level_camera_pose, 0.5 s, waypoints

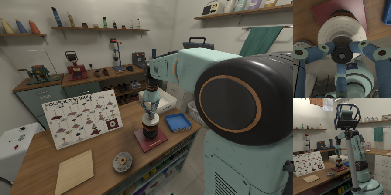R 25 379 436, 0 100 0, 95 0 -31, 28, tips 0 -21 146, 18 10 146, -21 11 146. Base. Camera 613, 0 54 84, 100 0 0
R506595359500600500595500469028t500500500i500500500m500500500 B500500500

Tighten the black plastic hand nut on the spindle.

R507594359501600500553500415037t500494500i505503501m496503501
